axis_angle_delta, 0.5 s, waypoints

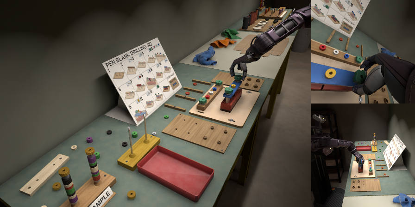R 520 -88 110, 0 0 -100, 99 -15 0, 48, tips 13 9 104, 20 69 105, 5 70 106, -8 34 56, -18 33 50. Base. Camera -35 866 588, 67 -54 -51, -65 -76 -5

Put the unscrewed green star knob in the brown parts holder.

position: 0.0 -0.1 0.0; gripper: 3.1; thumb: 0.0 0.6 0.0; index: 0.0 -0.7 0.0; middle: 0.0 -0.7 -0.1; little: 0.0 0.0 -0.1
base: 0.0 0.0 0.0
